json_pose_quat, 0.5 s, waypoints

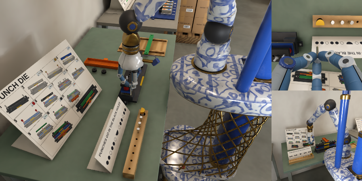R 375 241 1008, 1 1 -100, 50 87 1, 6, tips 0 -9 147, 10 6 146, -11 7 146. Base. Camera 233 854 1530, 15 -73 -66, -98 -20 0
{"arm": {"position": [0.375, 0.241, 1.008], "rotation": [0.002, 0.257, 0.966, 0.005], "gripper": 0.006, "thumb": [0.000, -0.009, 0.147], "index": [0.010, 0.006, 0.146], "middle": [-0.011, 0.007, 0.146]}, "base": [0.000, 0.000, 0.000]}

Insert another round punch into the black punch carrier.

{"arm": {"position": [0.412, 0.136, 1.044], "rotation": [0.004, 0.066, 0.998, 0.001], "gripper": 0.000, "thumb": [0.000, 0.003, 0.140], "index": [-0.005, -0.003, 0.136], "middle": [0.003, -0.002, 0.137]}, "base": [0.000, 0.001, 0.000]}
